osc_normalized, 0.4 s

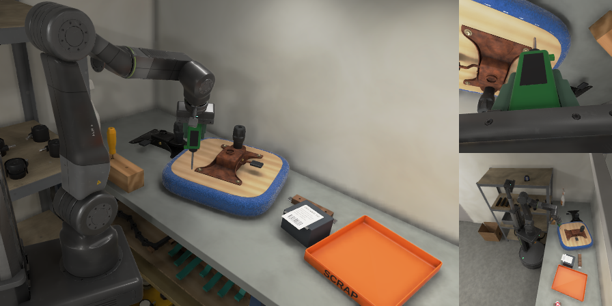R 418 150 1198, 15 35 -92, -92 40 0, 42. Base. Camera -21 -822 1711, 45 76 -47, 88 -46 9

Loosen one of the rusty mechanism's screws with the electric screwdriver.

[0.188, -0.198, 0.020, 0.053, -0.030, -0.212, 0.42, 0.000, 0.000, 0.000]
